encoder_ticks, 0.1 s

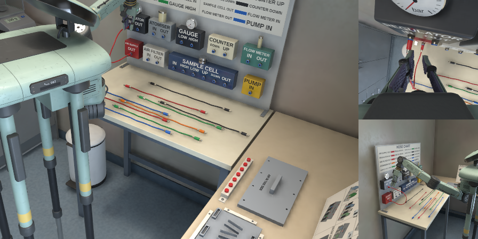R joints -68 117 78 57 -90 -101 -17, 747 413 279, 19 30 -93, 46 -87 -19, 20. Torso joints 616. Base. Camera -470 -1130 984, 62 57 -54, 71 -70 8
1280,3376,2932,2692,1022,901,1856,20,616,0,0,2048

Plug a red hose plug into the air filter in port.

1256,3370,2944,2767,1008,902,1701,20,617,0,0,2048
